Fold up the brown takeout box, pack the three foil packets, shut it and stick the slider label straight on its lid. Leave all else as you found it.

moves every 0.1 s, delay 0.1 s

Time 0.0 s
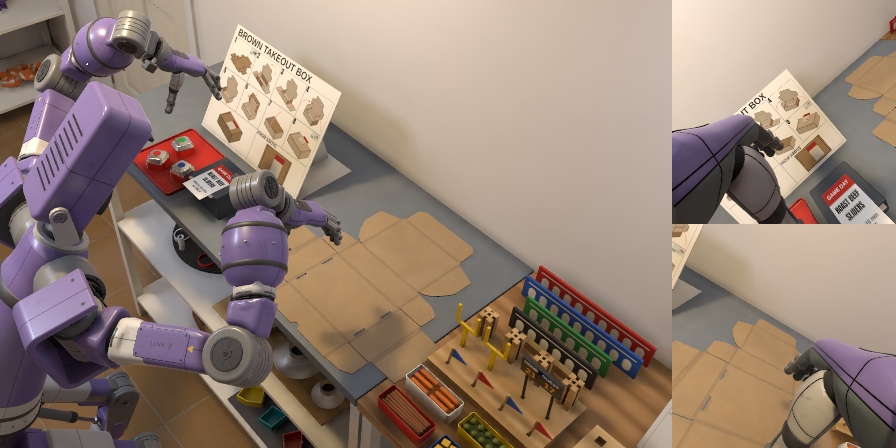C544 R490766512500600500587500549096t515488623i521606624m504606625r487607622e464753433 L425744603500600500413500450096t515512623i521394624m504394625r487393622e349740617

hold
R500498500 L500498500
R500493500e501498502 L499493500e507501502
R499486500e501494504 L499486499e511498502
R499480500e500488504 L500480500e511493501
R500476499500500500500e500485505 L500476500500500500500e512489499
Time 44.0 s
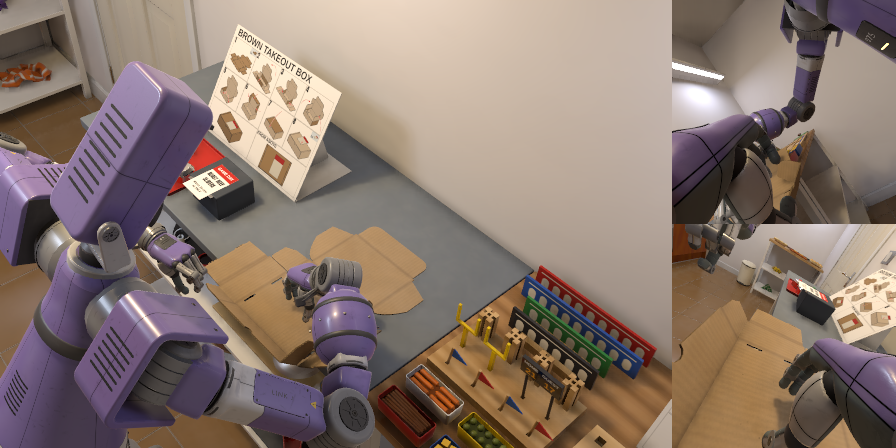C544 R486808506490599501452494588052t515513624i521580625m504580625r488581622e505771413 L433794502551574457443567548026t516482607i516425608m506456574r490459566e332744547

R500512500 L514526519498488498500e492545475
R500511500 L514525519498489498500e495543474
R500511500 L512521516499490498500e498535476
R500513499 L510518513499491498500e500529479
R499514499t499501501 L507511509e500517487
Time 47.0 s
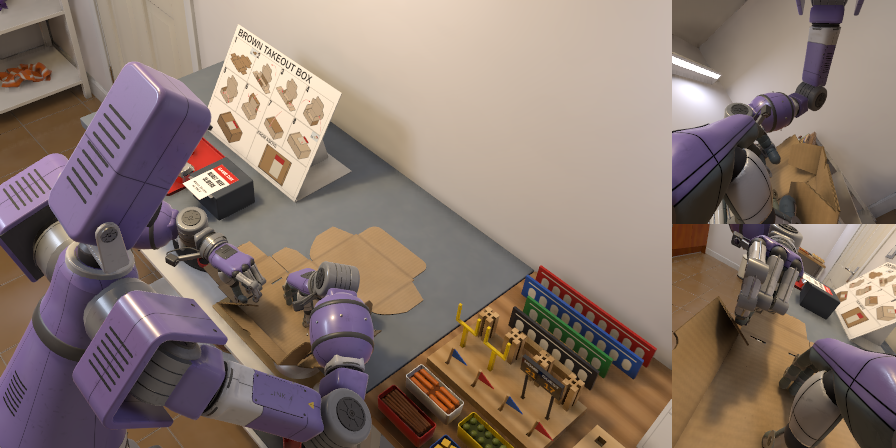C544 R486812506492600499452497588052t515513624i521580625m504580625r488581622e504772414 L463801504549572451449569551026t516482606i516425608m506456574r490459566e357777543

L506499540507494508500e503478519
L504499544509494511500
Rt498504501 L502501544510495513500
L506504543510495514500
L512508543510494514500
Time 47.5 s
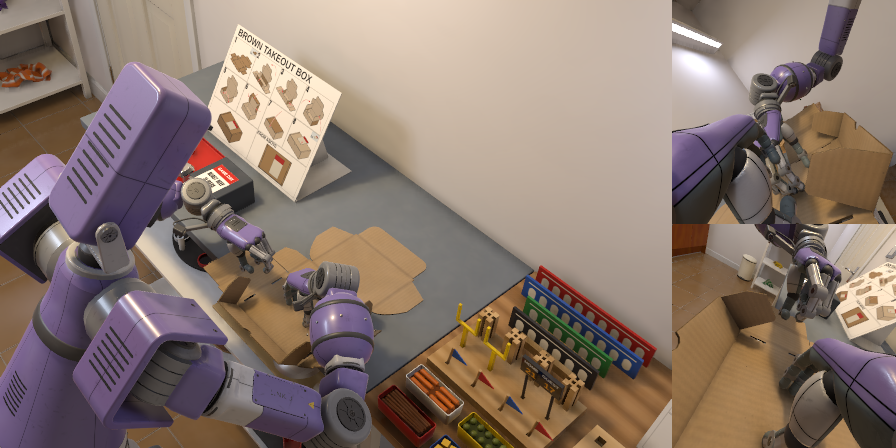C544 R486812506492600499452497588052t515513624i521580625m504580625r488581622e505772414 L466801527540586468432551553027t516482606i516425608m506456574r490459566e360765553

L517513543510493514500
L520515544510493514500
L520515540508493513500
L519515535507494511500
L513517523506496508500
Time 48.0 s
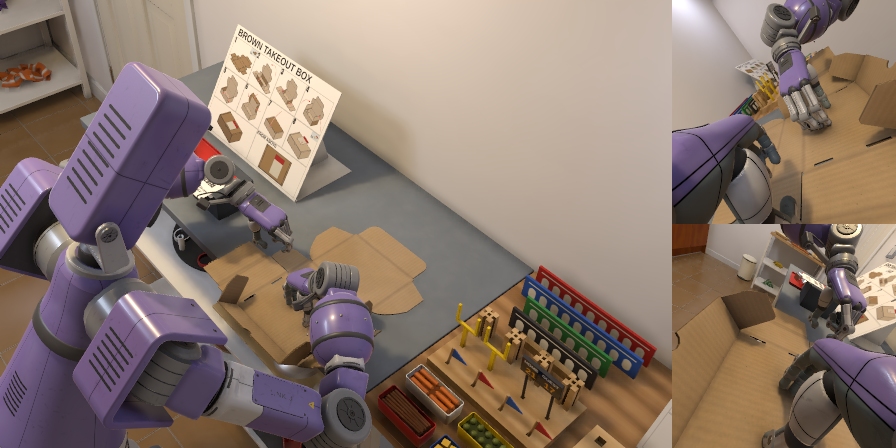C544 R486812506492600499452497588052t515513625i521580625m504580625r488581622e505772414 L474808549520597486417524550027t516482606i516425608m506456574r490459566e376763557

L508520511
L504515503
R500514499t497504500
hold
L501501501
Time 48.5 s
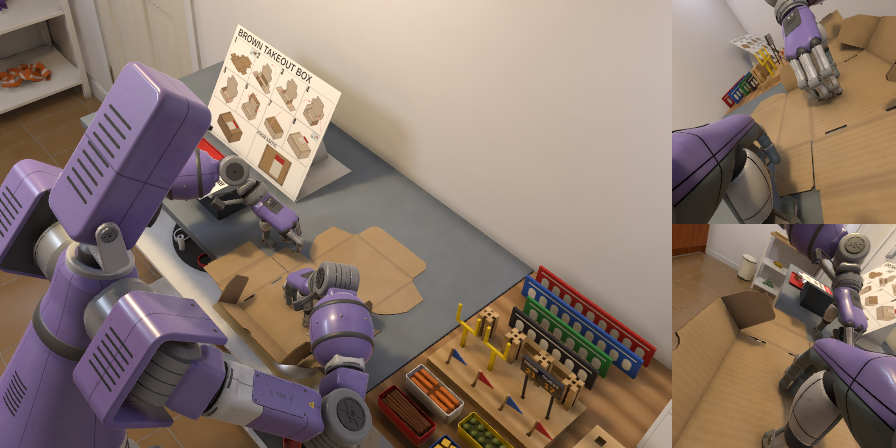C544 R486812506492600499452497588052t515513625i521580625m504580625r488581622e505772414 L477814554516598491415518549027t516482606i516425608m506456574r490459566e379765556

L501502501
L502504499
L504507498
Rt497504499 L505507497500500501500
L505505497
L505503496
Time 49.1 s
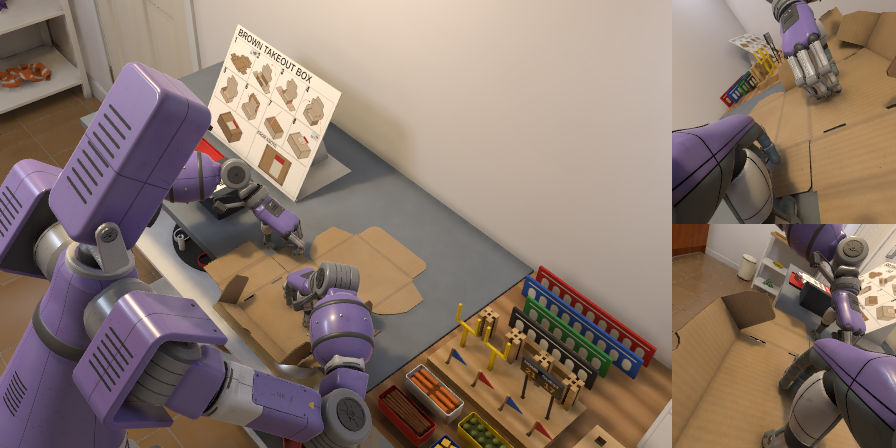C544 R486812506492600499452497588052t515513624i521580625m504580625r488581622e505772414 L477816553515598491414518549027t516482606i516425608m506456574r490459566e380766555

Rt497504500 L506502495e503498501
L505497496
Rt497504501 L504492497t501499500
L504488497t501498499
L505486496t501497499
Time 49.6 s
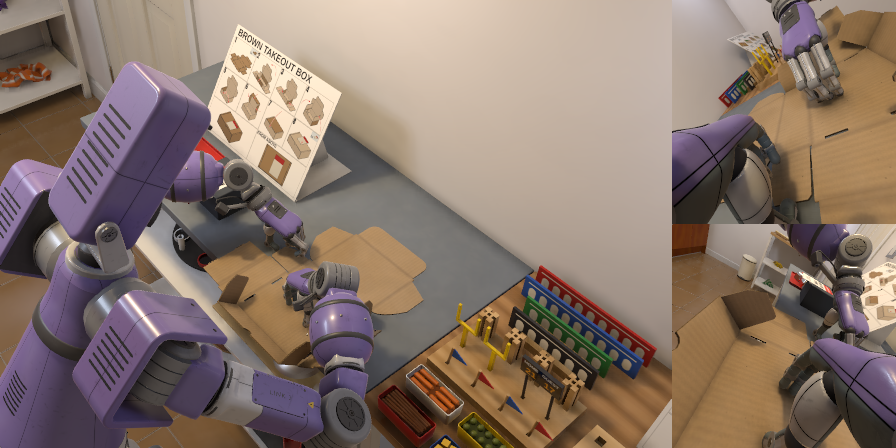C544 R486812507492600499452497588053t515512624i521580625m504580625r488581622e504772414 L479815552515599492414517549028t515484607i516425608m506456574r490459566e381764556

Rt497505501 L506486495
L507487494t502496499
L503491499
L497498505t502496498
L494511510
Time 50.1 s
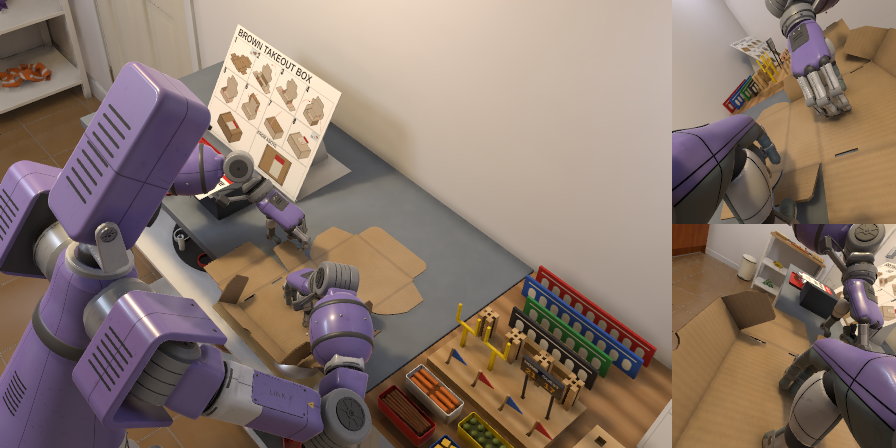C544 R486812506492600499452497588052t515513625i521580625m504580625r488581622e505772414 L480808550515599491415517549026t516481606i516425608m506456574r490459566e381762557

L493522511t500501500
L496522506t499502501
L501515502
L505505497500500499500
L508497493
